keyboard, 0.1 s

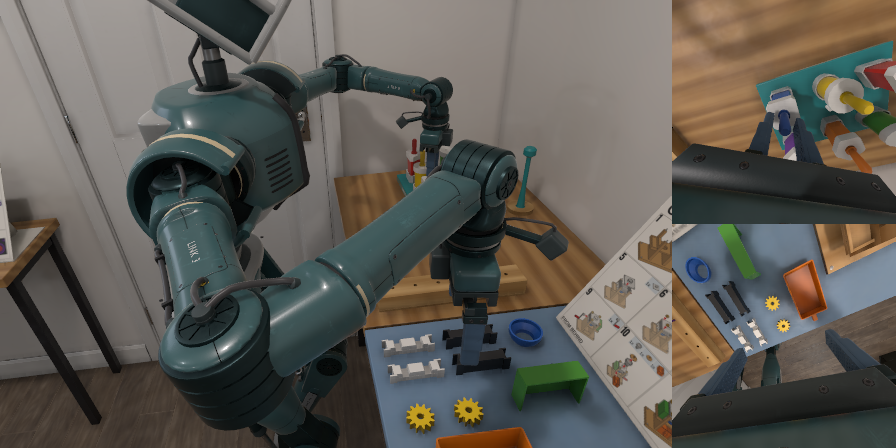R 135 415 410, 0 100 0, -11 0 -99, 110. L 223 516 1069, 0 100 2, 41 -2 91, 28. Base. Camera 660, -4 53 85, 100 7 0

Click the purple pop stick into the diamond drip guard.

L> r13 s10
